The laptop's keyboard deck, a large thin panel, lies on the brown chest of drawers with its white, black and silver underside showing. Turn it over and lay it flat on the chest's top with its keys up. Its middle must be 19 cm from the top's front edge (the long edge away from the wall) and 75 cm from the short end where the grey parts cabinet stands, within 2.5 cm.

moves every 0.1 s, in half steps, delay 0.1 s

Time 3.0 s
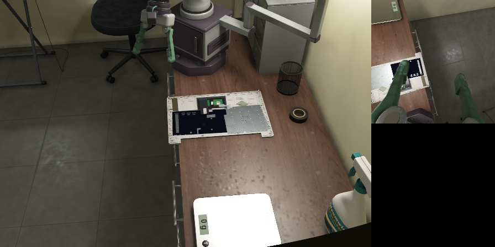C546 R468666473481591462410499543100

hold
R498504501501504497500
R499510503506512494500
R497520507510524486500
R496532509515538479500
R494540513519552474500
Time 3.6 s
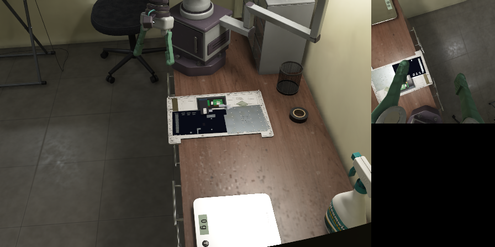C546 R468669474483594469416503554100

R495546515522558472500
R496548517525560472500
R496548517527562471492
R497548514527562471500
R497548514528560473487
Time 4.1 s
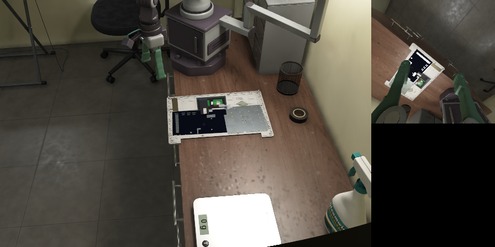C546 R467680478497600493454505588096

R497548514529560475500
R499550513529560475491
R500550512530558476500
R500552512530556476491
R502552511533556477500
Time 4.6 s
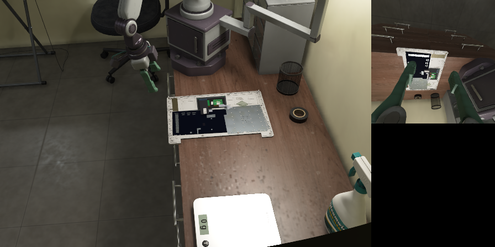C546 R466694481525596514507484598074

R501552509534556476493
R503554508536554475500
R503556508536552475500
R504558507537550476500
R506558506539548475500
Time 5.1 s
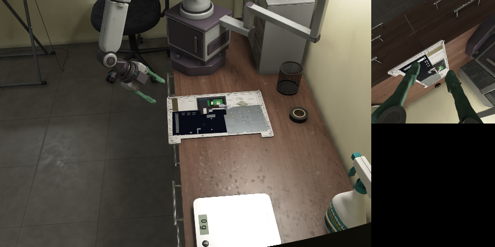C546 R467710484559578522547445569058

R508560505540546473500
R507562503541544472497
R508562502540540473500
R510560501536536475500
R507548500529528479500
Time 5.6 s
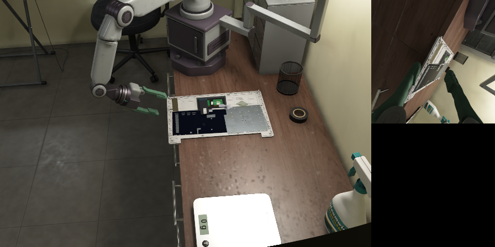C546 R469726485584551517547414522055

R504532500520518487500
R502518499510510494500
hold
hold
R500500500500498500497
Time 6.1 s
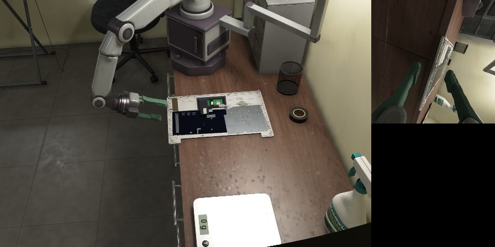C546 R470732485591540513540409505055

R507502500501498497500
R515502502501498494495
R525504503502496492500
R534504502502492489495
R536504501501492487500
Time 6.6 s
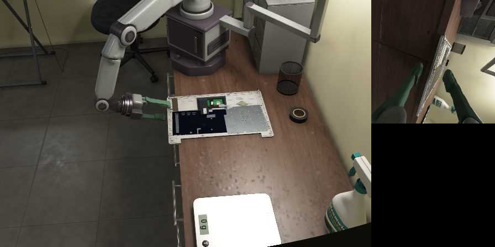C546 R474733485592536516535407505044

R532504501501494487500
R522504501502496492500
R513502501501498494500
R507500500
R503500501500500500497
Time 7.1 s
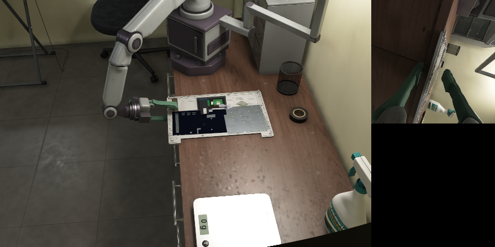C546 R481734485594528520527404506042

R500500500500500500500
R500500500500500500460
hold
hold
hold
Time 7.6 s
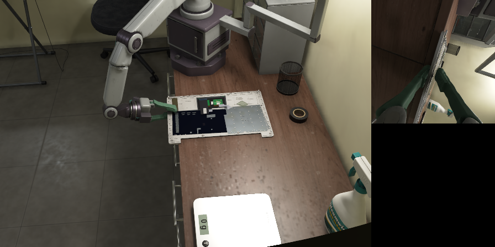C546 R481734485594528520527404506005

hold
hold
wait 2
R500494500
R500486500501500502500
R502472499502500506500
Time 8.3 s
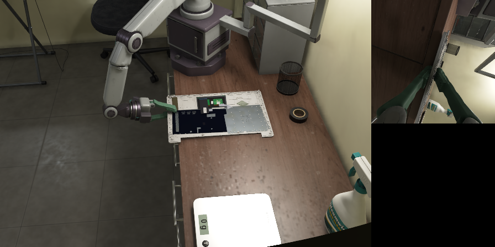C546 R481733485594528520527404506004

R503456501501500509500
R508436502501500513500
R514418500502500515500
R522402501503500519500
R530394502503500519500
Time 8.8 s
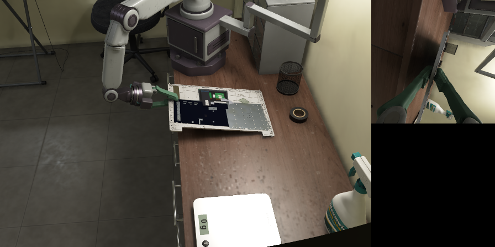C546 R483717485590538520538408505004

R540390503503500519500
R547390503504502521500
R557394504502502522500
R564398504501502521500
R571400505503502519500
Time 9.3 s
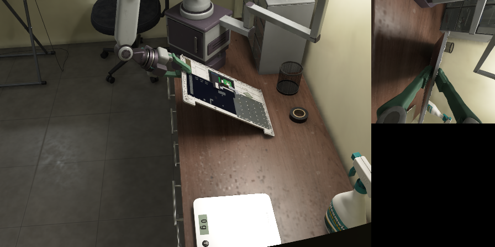C546 R494691486581555520556417502004

R575404502503502519500
R574404501501504521500
R571404500501510521500
R563406495505518518500
R553410490508526516500
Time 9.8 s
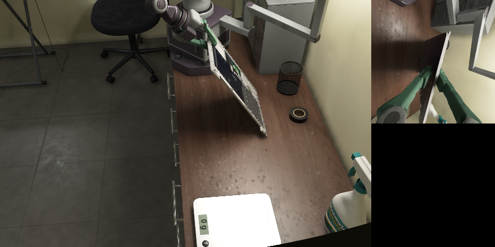C546 R515663486566573517574433496004

R540420484514534515500
R530432481520544513500
R523446476525552510500
R516460473529558508500
R512470474531560504500
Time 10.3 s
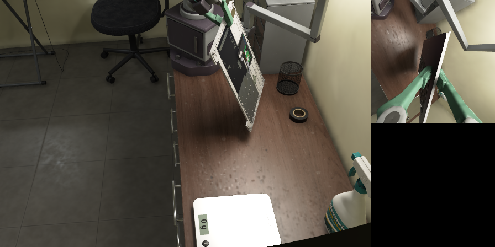C546 R524645481560580507574449456004

R511476472533560503500
R510480470533560503500
R507484470533560503500
R506488468532560501500
R506490468532560499500
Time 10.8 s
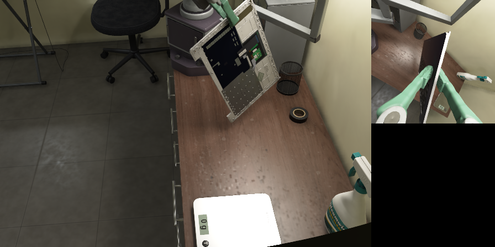C546 R526640473558581499537472411004

R506490468534560497500
R505492466534560497500
R505494464533560496500
R505496464533560496500
R503498463532560494500
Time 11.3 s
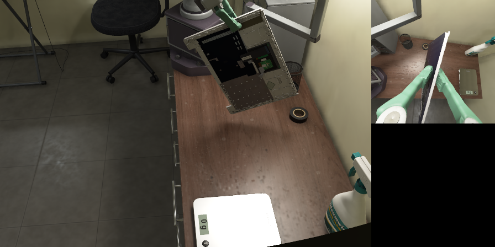C546 R527638465558581493489499401004

R503498463533560493500
R504500462532560491500
R504502462532560491500
R502504461533560489500
R500506460533560489500
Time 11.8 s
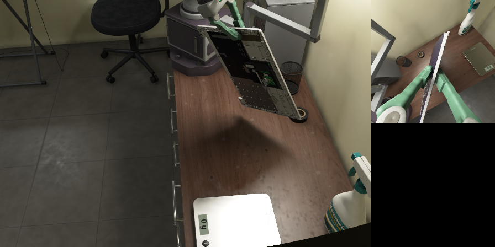C546 R528639454557581485436532430004

R500508460534560486500
R502512458533558484500
R500516460530554484500
R498520463527550483500
R498522471523542483500
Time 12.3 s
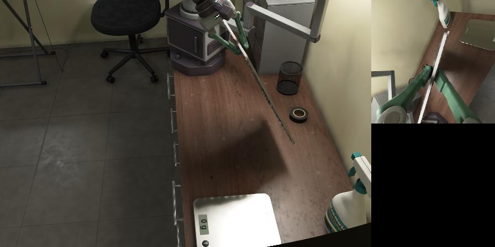C546 R528642443558579478418555483004

R497520476518532487500
R498516485511520488500
R499510491506512491500
R500506496
hold
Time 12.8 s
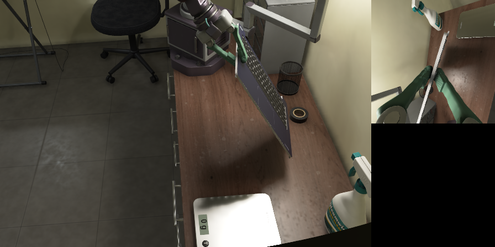C546 R528647438560576473423563508004

R498498501501500497500
hold
hold
R496504500501500497500
R489512502500500496500
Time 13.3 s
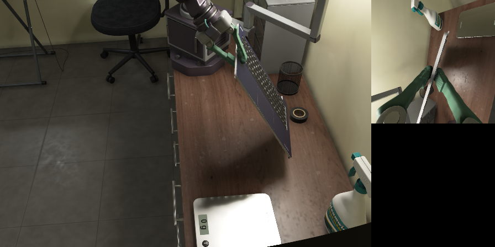C546 R528647438560576473423564509004

R481526503498500494500
R472540504500500493500
R463552505501500490500
R457560506501500490500
R452560507501500490500
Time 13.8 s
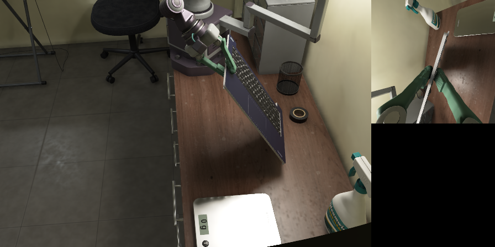C546 R522656439564572472427568508004

R450560508501502490500
R443560507499502487500
R437562509499502484500
R431568511500502481500
R428580510502502480500
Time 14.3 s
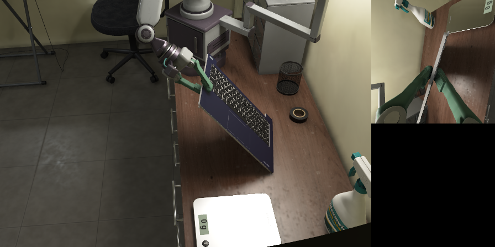C546 R507673441571564470435575508004

R431588511502502480500
R434594508502502480500
R442600509503502479500
R448602507503502479500
R459604507502502480500
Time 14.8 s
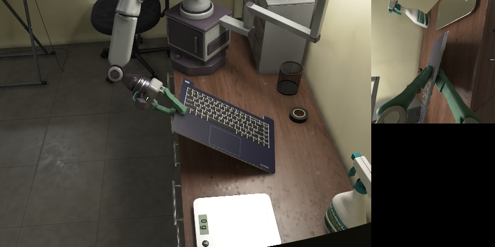C546 R489697444582549469451587508004

R467602504502502480500
R475596502503502482500
R482586502503502486500
R489570502502502489500
R493556500502500492500
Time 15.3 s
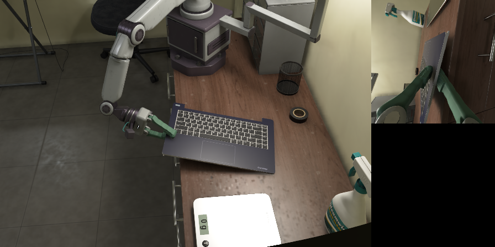C546 R480724445590531468470595508004

R496542500502500496500
R498530501503500498500
R499518498503500498500
R499510498501500502540
R500506500499500503540
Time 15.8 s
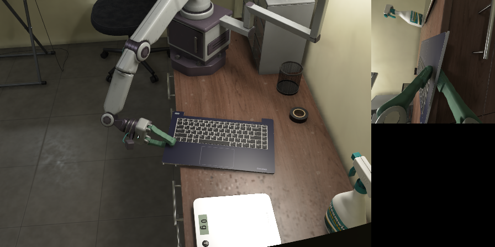C546 R480733446591526468475596509004

R500504500501500502540
R500502500501500502540
R502500499501500502540
R502498499500500500540
R499498498500500500526
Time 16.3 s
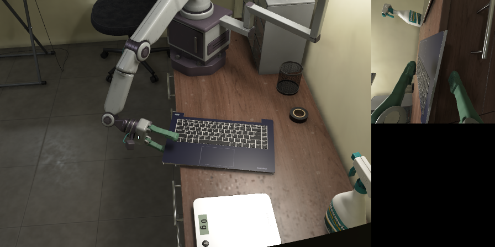C546 R480734446591528468474596510084

hold
hold
hold
R491502501502498511500
R482502502506496520500
R479500501508494531500
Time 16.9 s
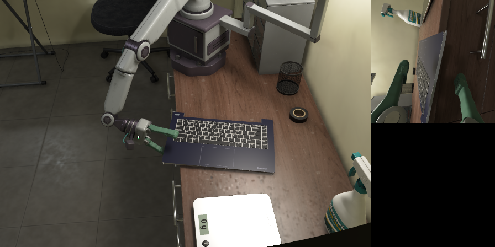C546 R480734445591528468473596510100

R482496502510492541500
R490484499512490545500
R499472498512490545500
R511466495512490545500
R523466492511492540500
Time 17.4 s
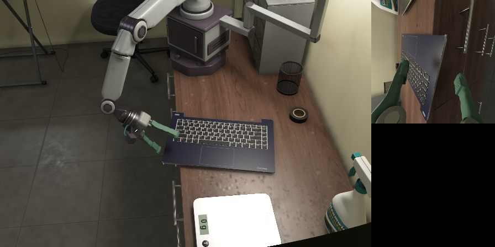C546 R476731445575563479439578515100

R535476492508492528500
R541488490504492514500
R540496492502492506500
R535500492501494502500
R536500494501494497500
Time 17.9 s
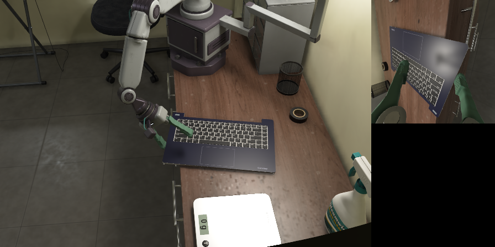C546 R484725443560579489422561514100

R536500494499492498500
R535500495500492500500
R533500493500494500500
R533502493499494498500
R533502493501494497500
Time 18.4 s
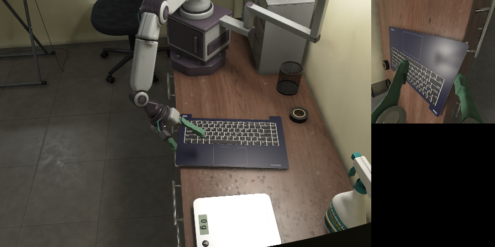C546 R493725441560579493421561509100

R527500495502494499500
R519500497500496500500
R511500498
hold
hold
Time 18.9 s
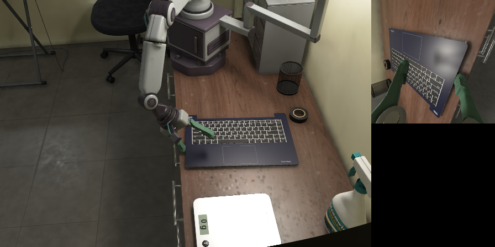C546 R499725440561579495421561506100

hold
R491492501
R482482502
R471462502
R463444502
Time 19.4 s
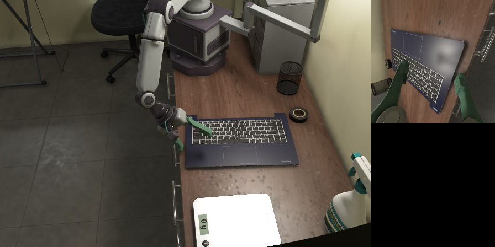C546 R498723440561579495421561506100

R463430502
R465422501
R471418502
R477420501
R484440501
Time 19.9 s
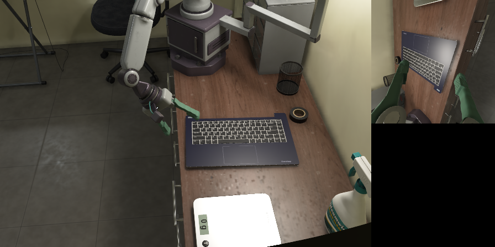C546 R488703441561579495421561506100

R490462499
R496482500
hold
R500500500
hold
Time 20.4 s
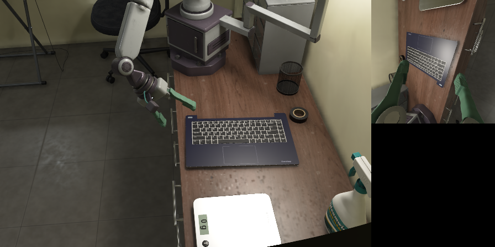C546 R486695441561579495421561506100

hold
hold
hold
hold
hold
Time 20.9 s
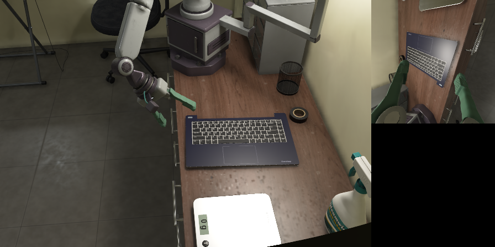C546 R486695441561579495421561506100

done
